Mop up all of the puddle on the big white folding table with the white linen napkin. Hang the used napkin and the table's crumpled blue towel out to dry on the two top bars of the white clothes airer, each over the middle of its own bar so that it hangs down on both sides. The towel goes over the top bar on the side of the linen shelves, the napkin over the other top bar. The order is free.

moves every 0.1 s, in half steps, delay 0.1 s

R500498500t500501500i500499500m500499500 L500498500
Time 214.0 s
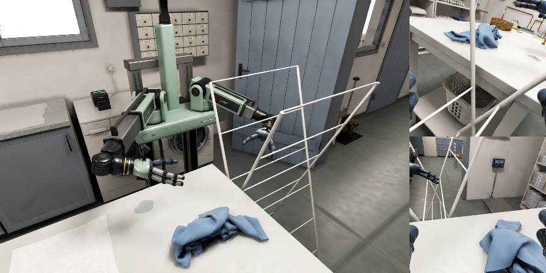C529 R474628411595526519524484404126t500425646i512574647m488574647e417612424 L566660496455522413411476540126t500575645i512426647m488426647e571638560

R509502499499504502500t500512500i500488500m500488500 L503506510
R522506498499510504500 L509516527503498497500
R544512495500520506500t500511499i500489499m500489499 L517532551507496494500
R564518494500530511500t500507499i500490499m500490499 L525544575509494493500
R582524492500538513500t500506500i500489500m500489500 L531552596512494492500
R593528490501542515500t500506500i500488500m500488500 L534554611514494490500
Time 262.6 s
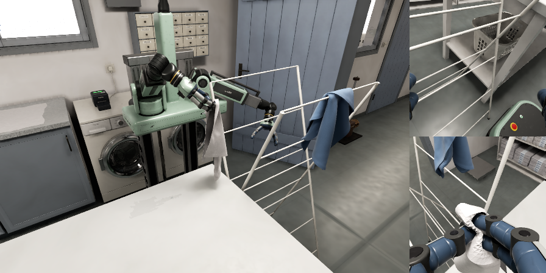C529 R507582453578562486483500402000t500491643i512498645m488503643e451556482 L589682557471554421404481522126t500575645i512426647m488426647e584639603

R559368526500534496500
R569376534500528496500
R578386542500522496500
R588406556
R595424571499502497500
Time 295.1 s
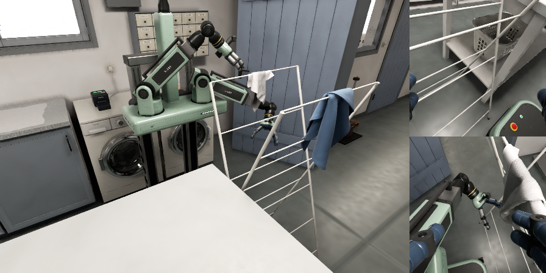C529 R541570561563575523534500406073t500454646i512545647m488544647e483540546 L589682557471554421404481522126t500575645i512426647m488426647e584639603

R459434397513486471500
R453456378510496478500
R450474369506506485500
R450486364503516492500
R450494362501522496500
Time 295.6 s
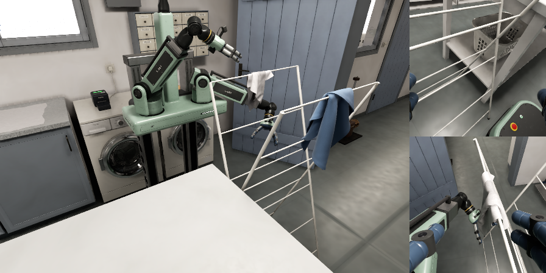C529 R533555539574558535543500410073t500454646i512545647m488544647e472537526 L589682557471554421404481522126t500575645i512426647m488426647e584639603

R448496364501528498500
R445498365501530498500
R438502368500532500500
R433506371499532504500
R427514375497534508500
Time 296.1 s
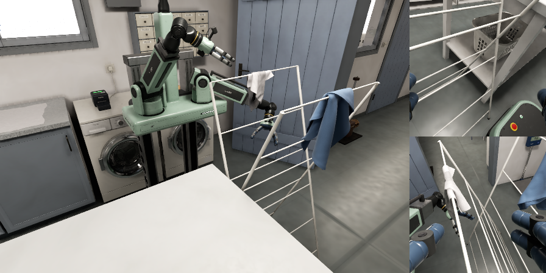C529 R523554512580556522526500403073t500454646i512545647m488544647e461538511 L589682557471554421404481522126t500575645i512426647m488426647e584639603

R425520379497536514500
R424526387498538516500
R429530397499536519500
R439528416500532517500
R453522438499524515500
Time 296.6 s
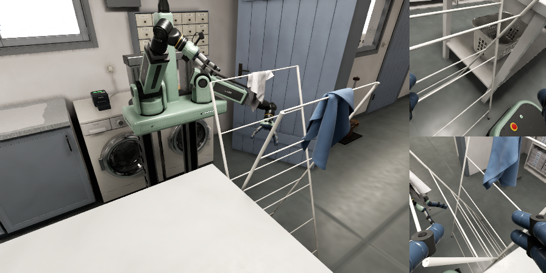C529 R508558488579562502502500400073t500454646i512545647m488544647e451538502 L589682557471554421404481522126t500575645i512426647m488426647e584639603

R471514464499516508500
R485506482
hold
hold
hold
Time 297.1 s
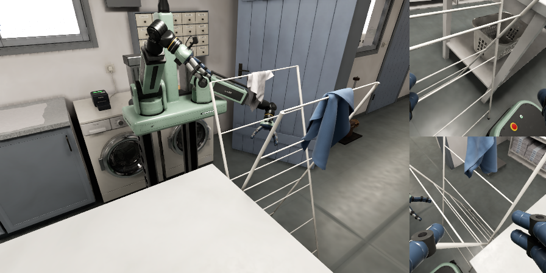C529 R502561480574566493491500400073t500454646i512545647m488544647e448538499 L589682557471554421404481522126t500575645i512426647m488426647e584639603

hold
hold
hold
R502500501
hold
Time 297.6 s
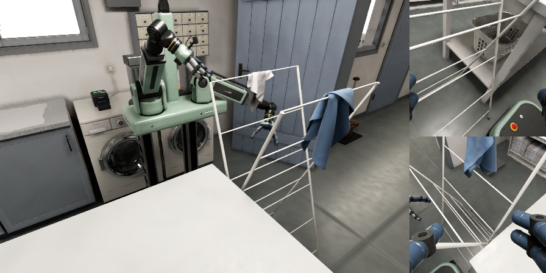C529 R502561480574567493491500400073t500454646i512545647m488544647e448538499 L589682557471554421404481522126t500575645i512426647m488426647e584639603

hold
hold
hold
hold
hold
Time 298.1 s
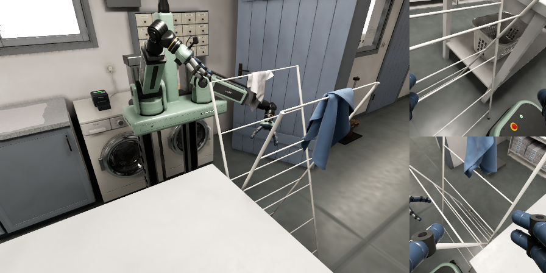C529 R502561480574567493491500400073t500454646i512545647m488544647e448538500 L589682557471554421404481522126t500575645i512426647m488426647e584639603

hold
hold
hold
hold
hold
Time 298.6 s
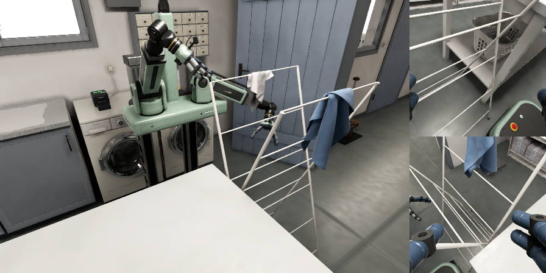C529 R502561480574567493491500400073t500454646i512545647m488544647e448538500 L589682557471554421404481522126t500575645i512426647m488426647e584639603

hold
hold
hold
hold
hold
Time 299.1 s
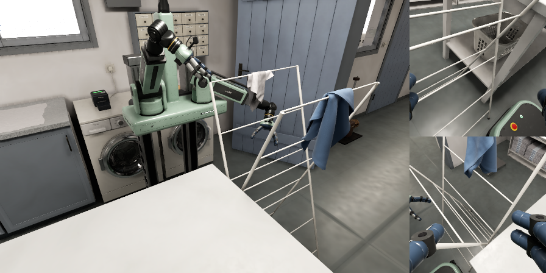C529 R502561480574567493491500400073t500454646i512545647m488544647e448538500 L589682557471554421404481522126t500575645i512426647m488426647e584639603

done
